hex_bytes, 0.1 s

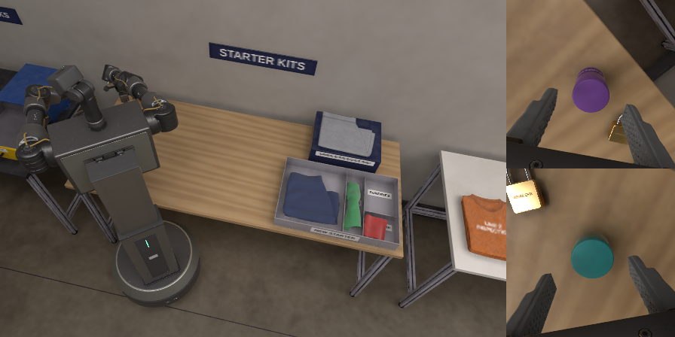R -687 1585 1587, 0 100 0, -37 0 93, 76. L -800 1577 1389, 0 100 0, -37 0 93, 68. Base. Camera 1681, 4 81 58, 100 -5 0

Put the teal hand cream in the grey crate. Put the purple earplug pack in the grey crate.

8038018758008008004F88017FF87680080080062B800800800
